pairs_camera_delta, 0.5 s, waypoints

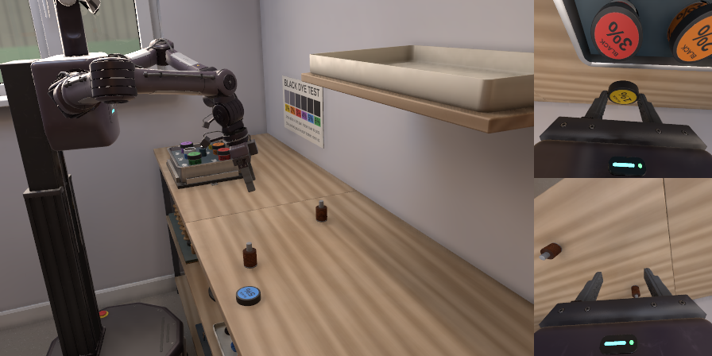R -45 11 1285, 28 90 33, -2 -34 94, 75. L -88 -148 1804, 53 74 41, -27 -31 91, 54. Base. Camera 587, -6 -94 -33

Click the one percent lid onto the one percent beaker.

R: position x=+18 y=+48 z=-114 rotation rx=+0.0 ry=+24.6 rz=+3.0 | L: position x=-105 y=-46 z=+88 rotation rx=-0.6 ry=-13.1 rz=-4.2 grip=-10 | base forward=+0 left=+0 turn_left=+0.0
